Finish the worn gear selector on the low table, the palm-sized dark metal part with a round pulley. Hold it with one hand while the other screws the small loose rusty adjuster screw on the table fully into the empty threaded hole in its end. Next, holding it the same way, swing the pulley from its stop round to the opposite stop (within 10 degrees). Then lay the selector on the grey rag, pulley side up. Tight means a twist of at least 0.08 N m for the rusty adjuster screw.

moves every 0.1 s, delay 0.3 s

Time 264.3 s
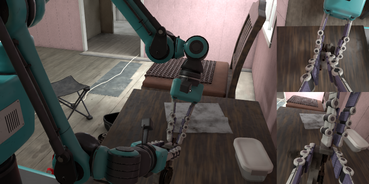C526 R522620403546543577586499449040e445513365 L527610405477589460404472492016e464492450

L499498500517433530500
L499498500517433530500
L499498500517433530500
L499499500517434529500
L499499500517434529500
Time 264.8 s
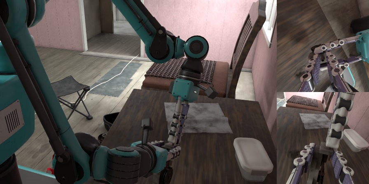C526 R522620403546543577586499449040e445513365 L527610405477589460458454421016e464492450

L499498500517434529500
L499498500517433530500
L499498500517433530500
L499498500517433530500
L499498500517433529500
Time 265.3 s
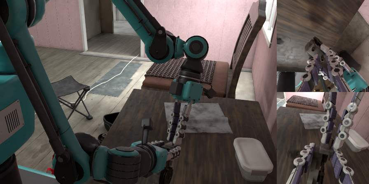C526 R522620403546543577586499449040e445513365 L527610405477589460555478420016e464492450

L499498500517434529500
L499498500516437528500
L500499500512454520500
hold
hold
